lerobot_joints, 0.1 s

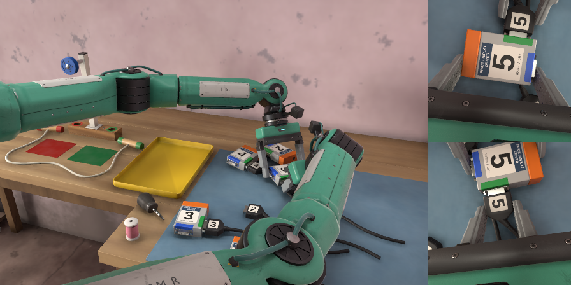R joints 78 -5 -77 37 -78 64 -51, 759 163 26, 2 62 -79, 99 -9 -4, 39. L joints 82 29 -84 45 -67 81 -82, 782 245 20, -4 -50 -87, -100 7 0, 97. Torso joints 527. Camera 269 -464 544, 35 81 -46, 92 -40 0
{"right_j1.pos": 78.1, "right_j2.pos": -5.2, "right_j3.pos": -77.2, "right_j4.pos": 36.9, "right_j5.pos": -77.9, "right_j6.pos": 63.7, "right_j7.pos": -50.5, "right_grip.pos": 35, "left_j1.pos": 81.5, "left_j2.pos": 29.1, "left_j3.pos": -84.4, "left_j4.pos": 44.7, "left_j5.pos": -66.6, "left_j6.pos": 80.7, "left_j7.pos": -82.3, "left_grip.pos": 88, "t1.pos": 526.6}

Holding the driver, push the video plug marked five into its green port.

{"right_j1.pos": 77.9, "right_j2.pos": -4.1, "right_j3.pos": -77.5, "right_j4.pos": 38.8, "right_j5.pos": -78.4, "right_j6.pos": 62.6, "right_j7.pos": -49.4, "right_grip.pos": 25, "left_j1.pos": 81.3, "left_j2.pos": 29.0, "left_j3.pos": -84.2, "left_j4.pos": 44.5, "left_j5.pos": -66.4, "left_j6.pos": 80.8, "left_j7.pos": -83.3, "left_grip.pos": 77, "t1.pos": 526.5}
